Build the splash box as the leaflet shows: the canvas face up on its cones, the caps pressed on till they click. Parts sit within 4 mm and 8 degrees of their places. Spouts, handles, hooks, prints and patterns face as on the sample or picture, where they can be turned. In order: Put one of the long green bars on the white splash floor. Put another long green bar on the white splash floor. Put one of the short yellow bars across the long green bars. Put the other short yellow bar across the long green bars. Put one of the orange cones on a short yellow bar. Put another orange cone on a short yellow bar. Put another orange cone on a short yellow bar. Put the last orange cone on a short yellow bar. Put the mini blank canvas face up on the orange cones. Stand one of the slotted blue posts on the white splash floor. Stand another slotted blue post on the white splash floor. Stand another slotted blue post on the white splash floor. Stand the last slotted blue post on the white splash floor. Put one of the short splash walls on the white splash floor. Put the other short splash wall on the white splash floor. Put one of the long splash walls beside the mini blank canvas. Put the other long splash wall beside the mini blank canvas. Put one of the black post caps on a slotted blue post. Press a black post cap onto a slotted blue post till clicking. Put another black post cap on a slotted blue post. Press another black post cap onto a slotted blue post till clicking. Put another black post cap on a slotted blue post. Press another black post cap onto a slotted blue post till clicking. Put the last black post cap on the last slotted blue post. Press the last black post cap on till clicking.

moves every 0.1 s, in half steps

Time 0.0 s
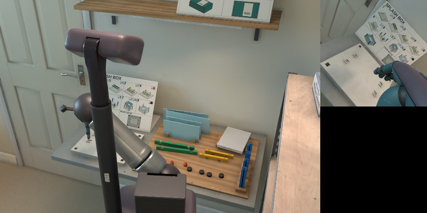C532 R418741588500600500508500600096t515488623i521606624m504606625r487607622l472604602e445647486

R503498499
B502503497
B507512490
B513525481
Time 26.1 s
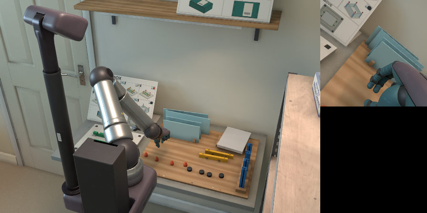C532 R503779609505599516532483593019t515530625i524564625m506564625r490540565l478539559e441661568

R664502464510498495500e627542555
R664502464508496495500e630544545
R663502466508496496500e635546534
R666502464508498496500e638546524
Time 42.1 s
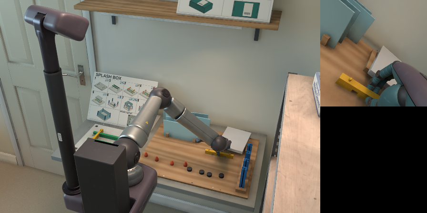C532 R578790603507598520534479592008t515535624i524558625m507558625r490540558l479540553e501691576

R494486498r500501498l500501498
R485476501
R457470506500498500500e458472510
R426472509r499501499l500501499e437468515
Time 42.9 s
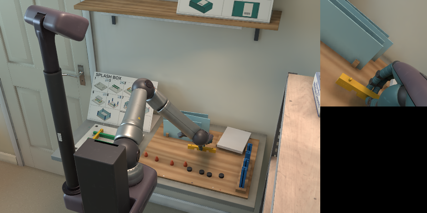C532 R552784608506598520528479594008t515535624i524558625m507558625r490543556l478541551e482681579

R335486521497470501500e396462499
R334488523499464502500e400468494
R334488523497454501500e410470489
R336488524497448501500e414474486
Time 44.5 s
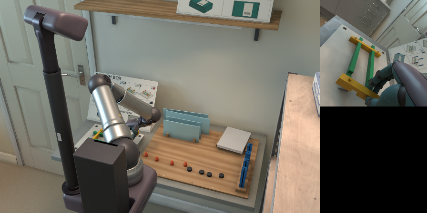C532 R458778622487599508415485550008t515535624i524558625m507558625r490543556l478541551e437672572

R410504512500462500500
R431508507500476500500
R461508503
R481504500
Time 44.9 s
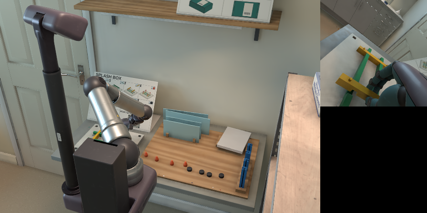C532 R447780623486599506409485538008t515535624i524558625m507558625r490543556l478541551e433674570

hold
hold
hold
R501504496
R503512497
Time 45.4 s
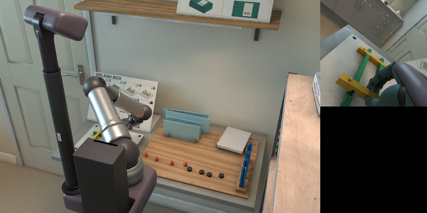C532 R447780623486599506409485538008t515535624i524558625m507558625r490543556l478541551e432674570

R503518497
R503520497
R501516496
R501514496t503520493i498491497m499490495
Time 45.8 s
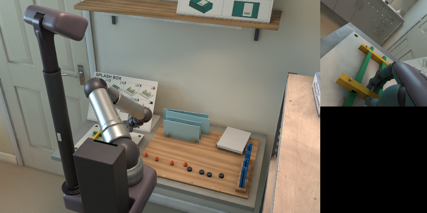C532 R447784623486599506409485538008t515535624i524558625m507558625r490543556l478541551e433676571

R501508498
R502506501
R500502500
R499502497
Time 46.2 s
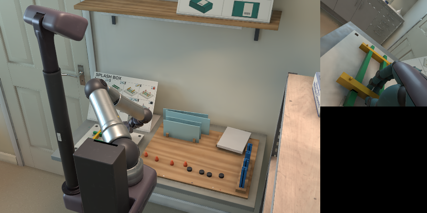C532 R447785623486599506409485538008t515535624i524558626m507558625r490543556l478541551e433677572

hold
R500502494
R502502494
R506502496
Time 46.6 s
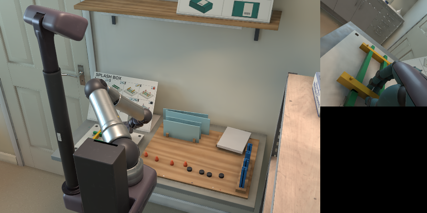C532 R447785623486599506409485538008t515535624i524558626m507558625r490543556l478541551e433677572

R503506497
R501508498
R501510498
R501510498
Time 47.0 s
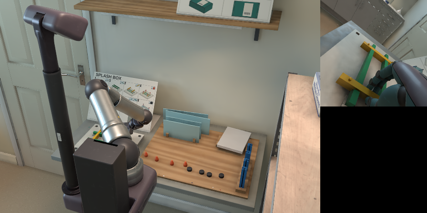C532 R447786623486599506409485538008t515535625i524558626m507558625r490543556l478541551e433678572

R501508498
hold
hold
Rt502515495i499493498m499493497
Rt501505498i500498499m499497499
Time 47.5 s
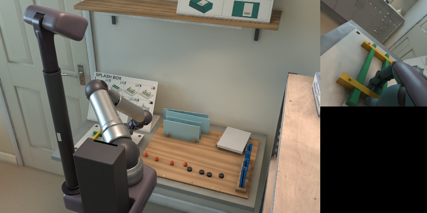C532 R447787623486599506409485538008t515535625i524558626m507558625r490543556l478541551e433679572

Rt500499500i500501500m500501500
Rt500497500i500503500m500503500
Rt500495500i500505500m501505500
Rt500494500i500507500m500507500r500498504l500500503
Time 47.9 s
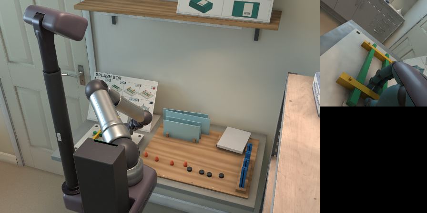C532 R447788623486599506409485538014t515532625i524561626m507561625r490543556l478541551e433679573

Ri500505500m500504500l500499503
Rt500498500r500498507l501498506
R501496498r500500504l500499504
R501482498t500501500r500500503l500500503
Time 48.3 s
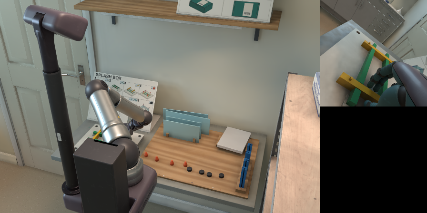C532 R447788623486599506409485538023t515528625i524566626m507565625r490541562l478540556e433679573

R503468497500502500500r500500502l500500502
R512458491501506498500r500500502e492472487
R523458483499514497500m499500500r500500502e491468484
R536466477499524497500i500499500r500500502l501500501
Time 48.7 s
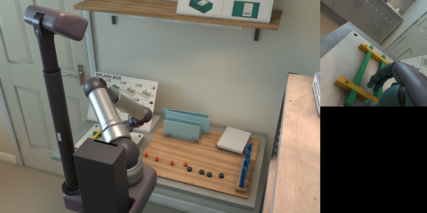C532 R448782622487599506410486541022t515528625i524566626m507565625r490541564l478540558e432675571

R546476472497534497500t500495500i500505500m500505500
R552486468496544494500m500505500r500499501
R555492467496552494500l500499501
R555498467496556494500t500498500
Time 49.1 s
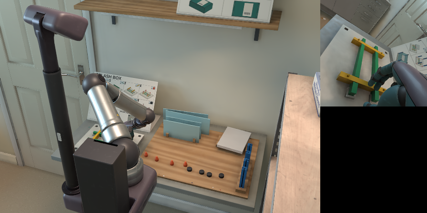C532 R456779618491599507421489561031t515524625i524570626m506570625r490540566l479539559e432669568

R555502467494558494500e487480483
R555504467494558494500e485486484
R557506467491558495500e486490486
R559506466493558495500e491490490
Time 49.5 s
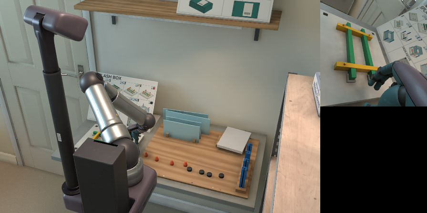C532 R466780612497600505446494584032t515523625i524571626m506570625r490540566l479539560e431666565

R559506466493556495500e493492491
R557506465493552495500e496494494
R555506465492544497500e501496498
R551506470496532499500
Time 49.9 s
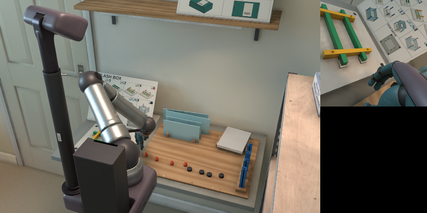C532 R475781607500600502474498597032t515523625i524571626m506570625r490540566l479539560e430665565

R546504474498520499500
R530502481
hold
hold
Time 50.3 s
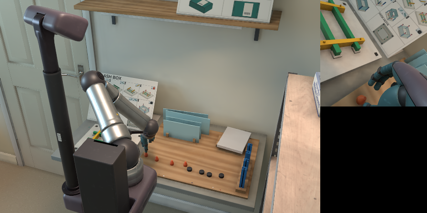C532 R481782604500600501483499598032t515523625i524571626m506570625r490540566l479539560e432665566

hold
hold
R503512499
R503524499
R503538499498500499500
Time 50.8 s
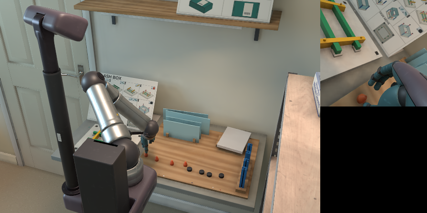C532 R481783604500600500482500598032t515523625i524571626m506570625r490540566l479539560e432667567

R501542498e498542518
R501544496e498544518
R501538496e498540516
R501524498
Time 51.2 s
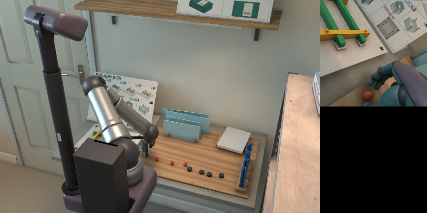C532 R481790604501600500482501598032t515523625i524571626m506570625r490540566l479539560e432673570

hold
hold
Rt500507500i500493500m500494500
Rt500513500i500487500m500488500
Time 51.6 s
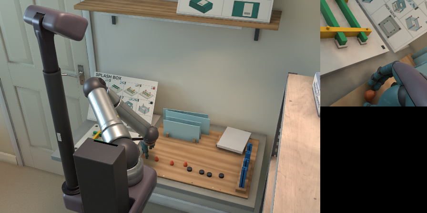C532 R481792604501600500482500598030t515524625i524570626m506569625r490540566l479539560e432675570

R501500498i500488500m500488500
Rt500504499i499497499m500499499
Rt501508497i499497498m500498498r500500498l500501498
Rt501512496i499496498m500497498r500500497l501500497
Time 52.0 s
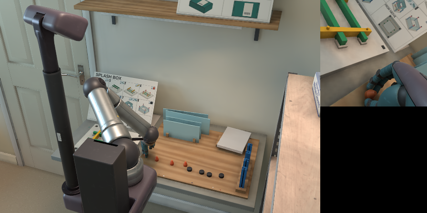C532 R481792604501600500482500598015t515532624i524562625m506562625r490540566l479539559e432675570

Rr500500497l501501497
Ri499494498m500495498r500500497l501501497
Rr500500497
Rr500500497l500500498
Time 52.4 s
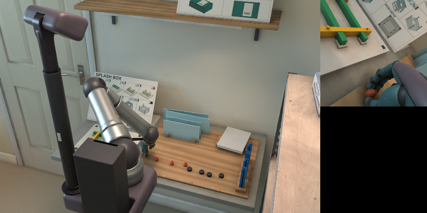C532 R481792604501600500482500598013t515534624i524561625m506562625r490540562l479540555e432675570

Rr500500497l500500498
hold
Rr500501497l500501498
R501488498
